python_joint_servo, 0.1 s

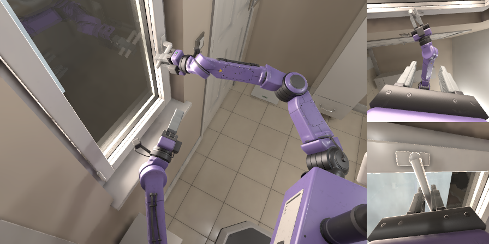R joints 116 46 75 73 45 44 116, 781 -330 1292, 96 -5 -27, -27 -22 -94, 19. L joints 72 22 124 86 -34 -33 -158, 569 -108 1294, 14 -97 20, -31 15 94, 57. Torso joints 782. Camera 327 265 1901, 29 -49 -82, -87 -49 -1
right.servo_j([2.017, 0.801, 1.316, 1.267, 0.784, 0.768, 2.026])
right.gripper.move(0.019)
left.servo_j([1.250, 0.382, 2.160, 1.506, -0.594, -0.572, -2.753])
left.gripper.move(0.057)
torso.move(0.782)

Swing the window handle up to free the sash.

right.servo_j([1.993, 0.787, 1.403, 1.202, 0.901, 0.745, 2.112])
right.gripper.move(0.000)
left.servo_j([1.245, 0.378, 2.164, 1.499, -0.590, -0.579, -2.758])
